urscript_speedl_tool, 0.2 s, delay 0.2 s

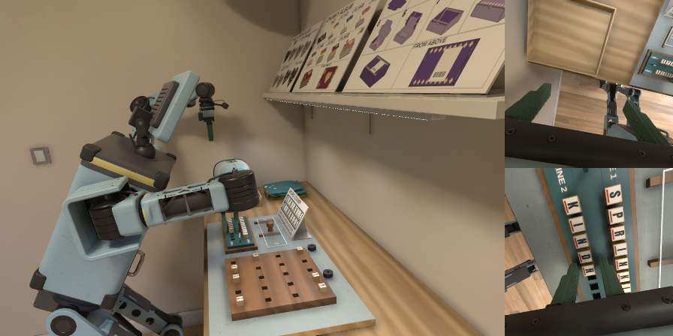R -119 497 1108, 0 100 0, 99 0 15, 32. L -208 203 1472, 0 100 0, 16 0 -99, 110. Base. Camera 554, -2 24 97, 100 8 0

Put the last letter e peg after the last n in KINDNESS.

speedl(in_tool([0.000, 0.001, -0.061, 0.00, 0.00, 0.00]), a=5) # right
rq_move(182) # right
speedl(in_tool([0.000, 0.000, 0.000, 0.00, 0.00, 0.00]), a=5) # left
rq_move(0) # left
set_base([0.000, 0.000, 0.00])
